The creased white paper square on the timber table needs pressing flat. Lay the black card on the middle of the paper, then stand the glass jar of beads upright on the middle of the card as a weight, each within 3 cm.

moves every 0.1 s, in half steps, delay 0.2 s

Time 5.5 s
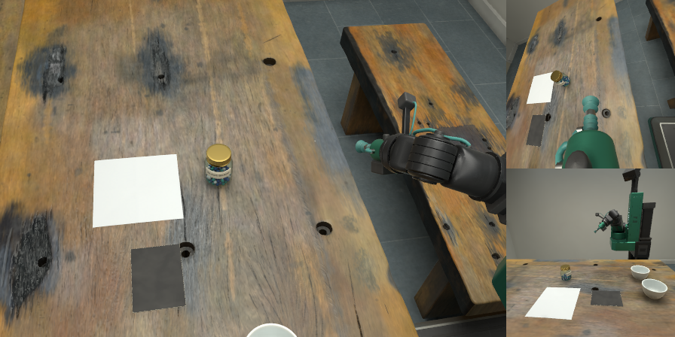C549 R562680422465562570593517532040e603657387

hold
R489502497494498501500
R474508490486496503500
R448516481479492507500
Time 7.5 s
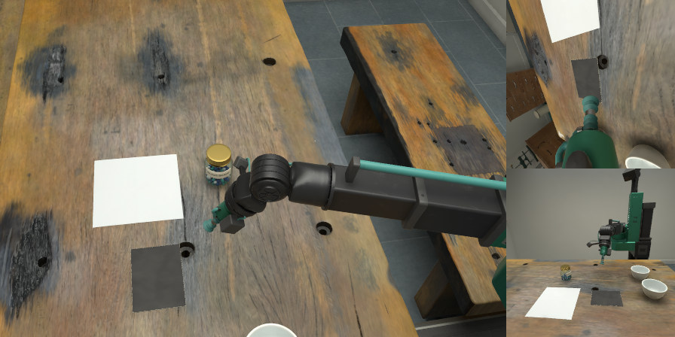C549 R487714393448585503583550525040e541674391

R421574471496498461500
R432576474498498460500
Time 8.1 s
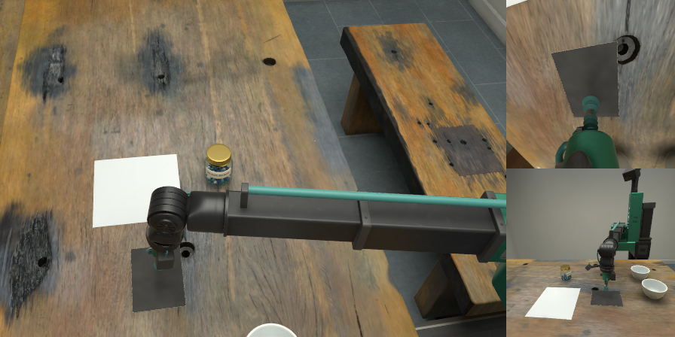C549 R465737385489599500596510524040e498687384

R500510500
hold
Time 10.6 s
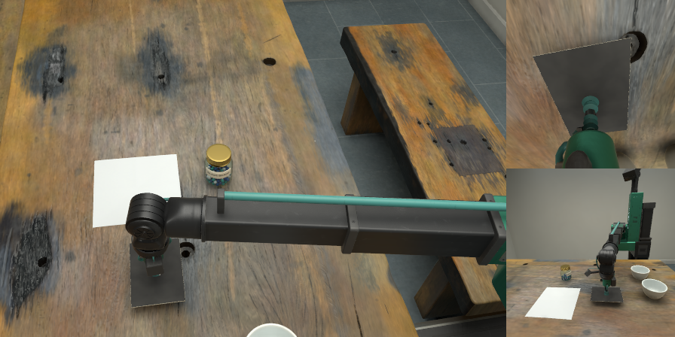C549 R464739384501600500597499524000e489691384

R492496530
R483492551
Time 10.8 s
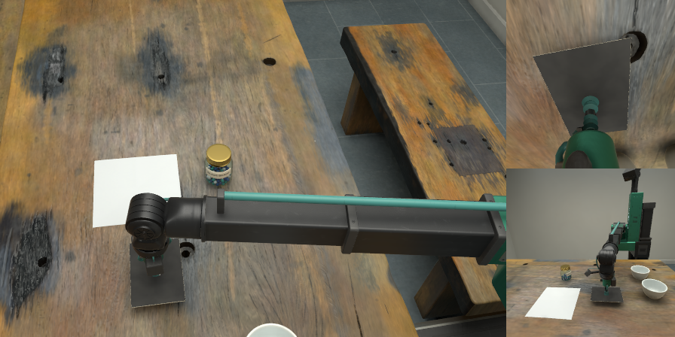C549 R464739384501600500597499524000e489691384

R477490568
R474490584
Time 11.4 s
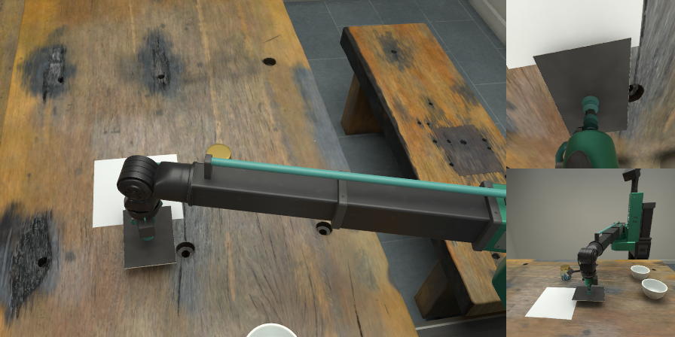C549 R456737407501600500597499524000e482689401

R469494596
R468500598
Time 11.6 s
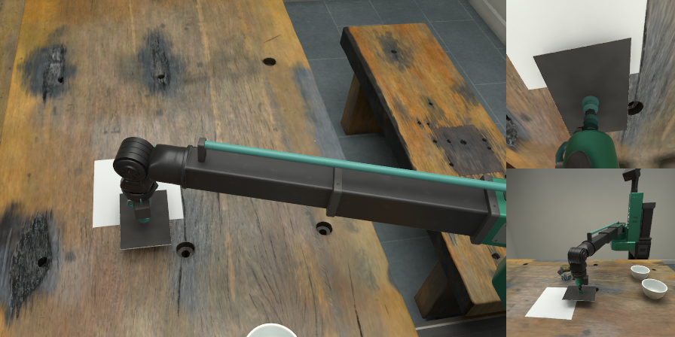C549 R453735416500600500597500524000e479688411

R470508593
R477524577
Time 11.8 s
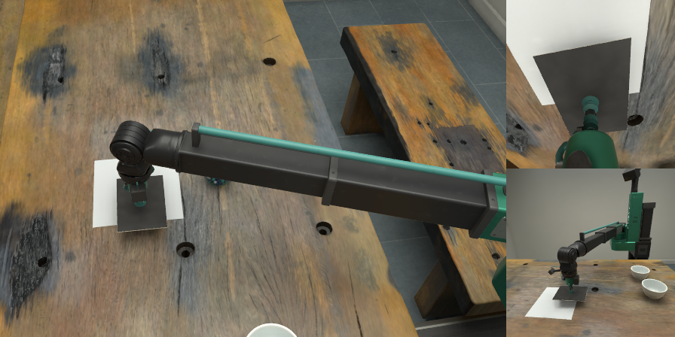C549 R450735427500600500597500524000e475687420

R483536555
R490540531
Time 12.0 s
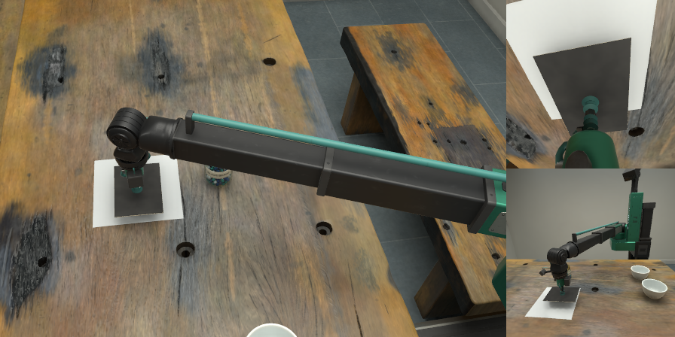C549 R447736436500600500597500524000e472688429

R495532512
R499524503
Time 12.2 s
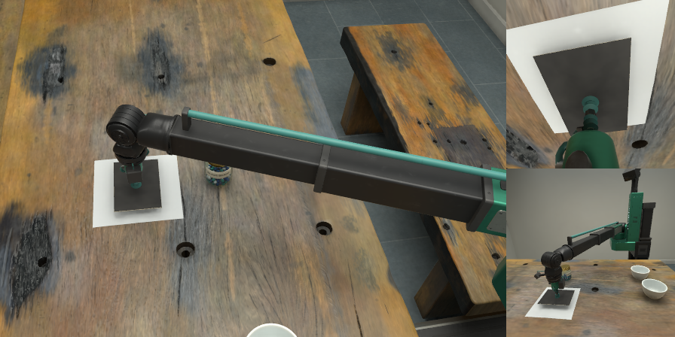C549 R445742442500600500597500524000e469693436

R500518500498500501500
hold
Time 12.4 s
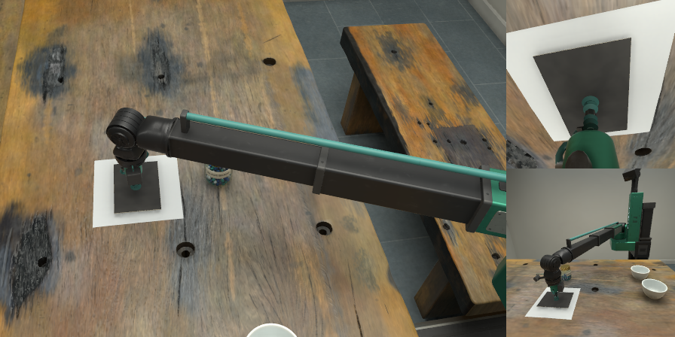C549 R445744442500600500597500524000e469694436

hold
R500504500500500500530
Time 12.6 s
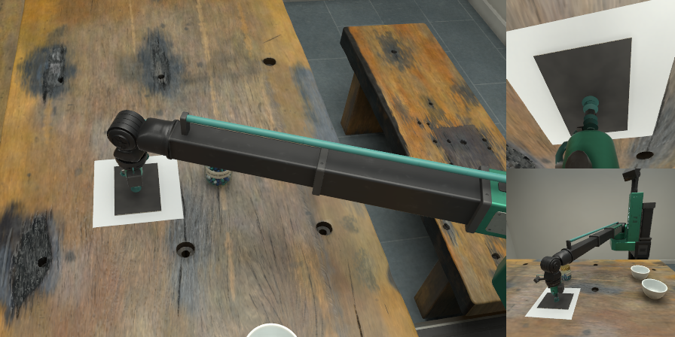C549 R445745442500600500597500524000e469696436

hold
hold
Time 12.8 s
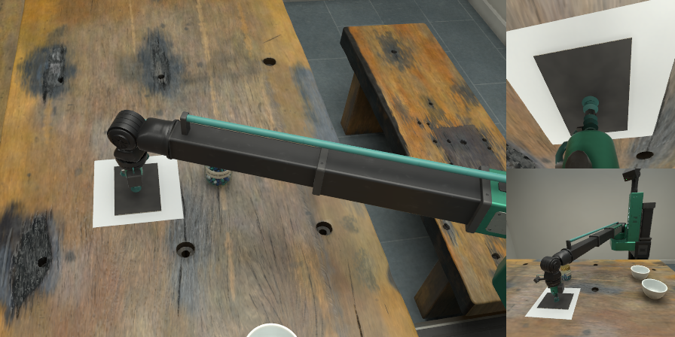C549 R445745442500600500597500524000e469696436

hold
hold
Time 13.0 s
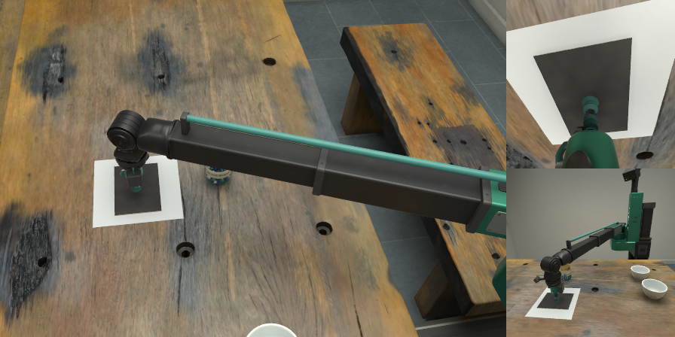C549 R445745442500600500597500524040e469696436

hold
R500498500
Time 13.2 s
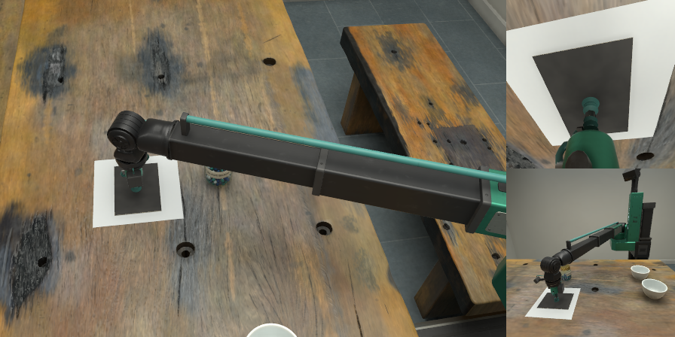C549 R445745442500600500597500524040e469696436

R503490501502500508500
R505478502504500519500
R511460503507500528500
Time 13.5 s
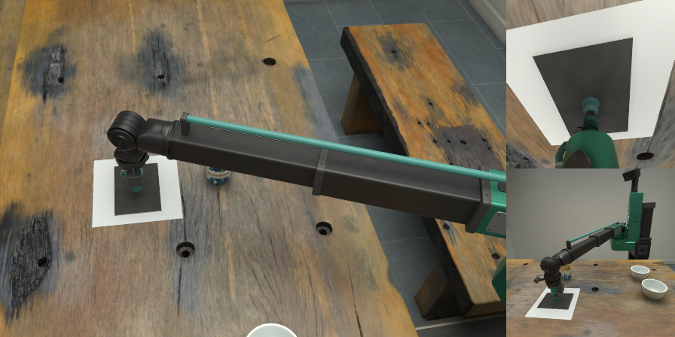C549 R445745442500600500597500524040e469696436

R519448505509500536500
R532444507510500538500
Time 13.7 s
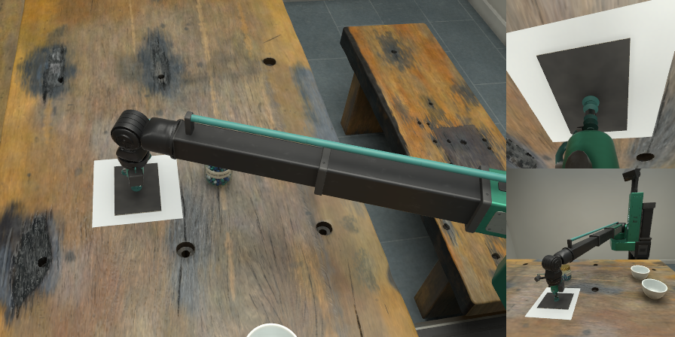C549 R445743442494600501597506524040e473695436

R540442510510500538500
R545444511510500538500
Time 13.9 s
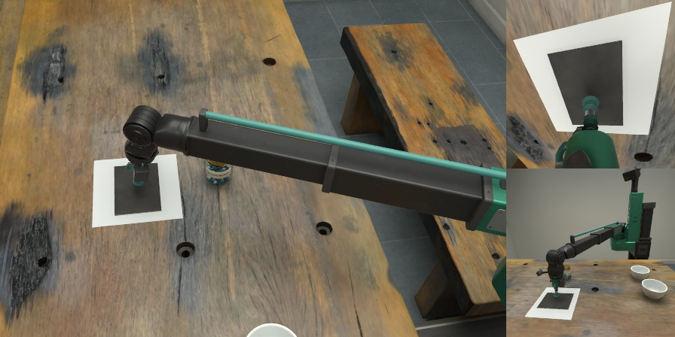C549 R447738443481598504595518525040e481690435

R553448512511500540500
R554452511512500537500
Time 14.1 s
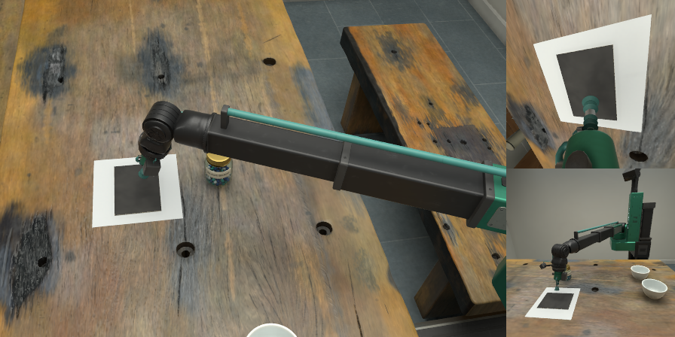C549 R451732444467594508592530526040e491687434

R557454511511502531500
R559458515508502518500
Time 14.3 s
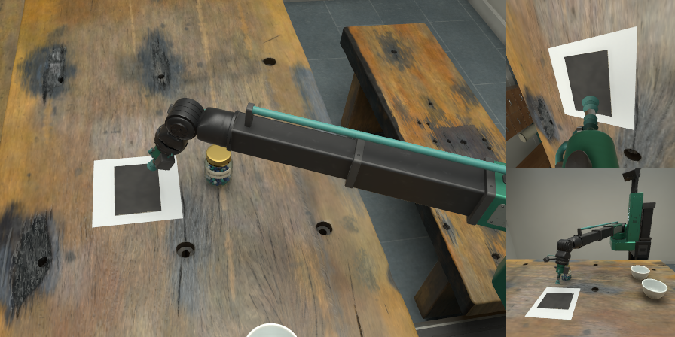C549 R457726445454588511587542527040e503684433

R560464517505502504500
R564468516499500487500
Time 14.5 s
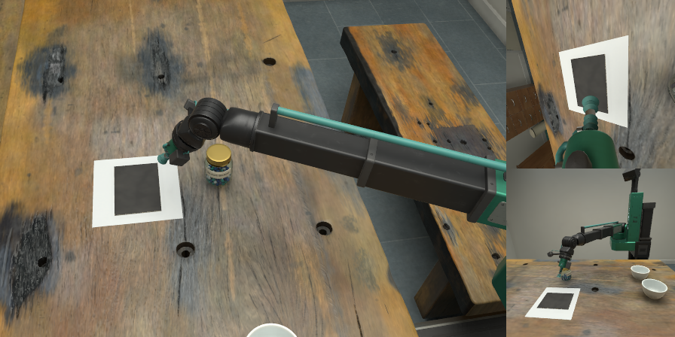C549 R463721446444582515581551529040e514683432

R565472514494500473500
R568478514490500466500
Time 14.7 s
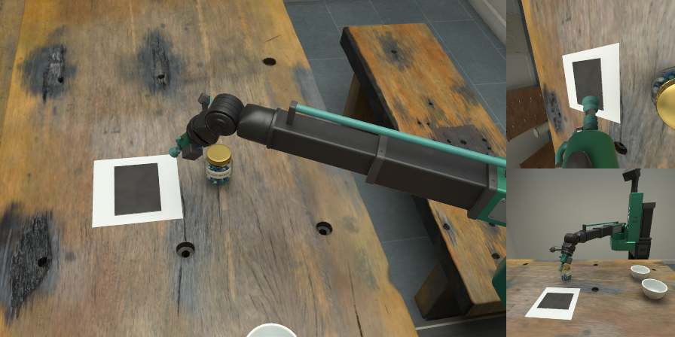C549 R469717448442580517580552529040e521680433

R569488516488500463500
R564502516489500460500
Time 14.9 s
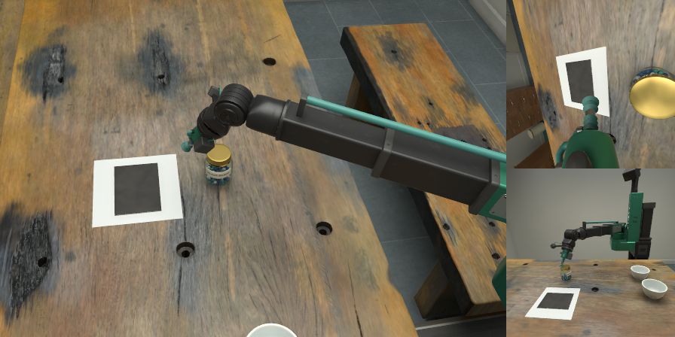C549 R476714450450585516585545528040e524675435

R555514512489500460500
R537526509487500461500
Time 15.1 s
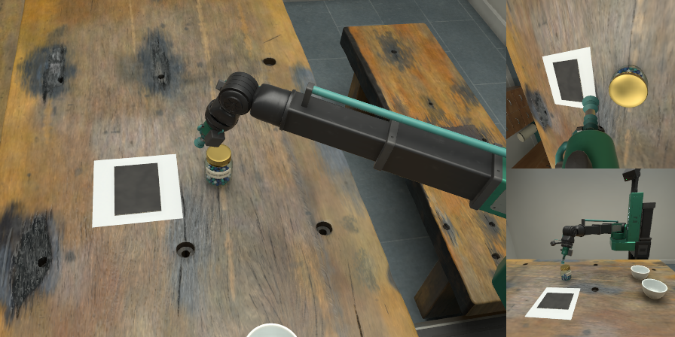C549 R483713451461591512590535527040e526671438

R522532506488500463500
R509530504489500469500
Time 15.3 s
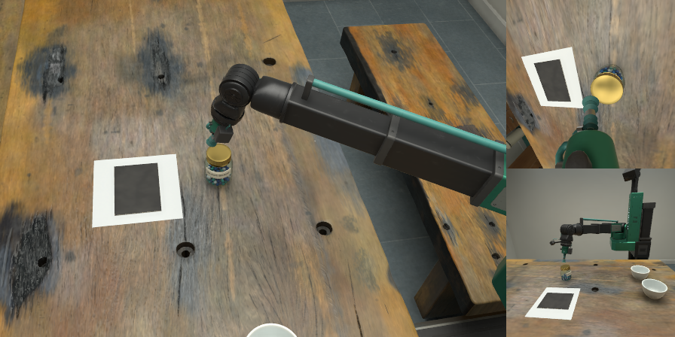C549 R490714453475596508594522525040e525670440

R504520500492500477500
R503510501495500487500
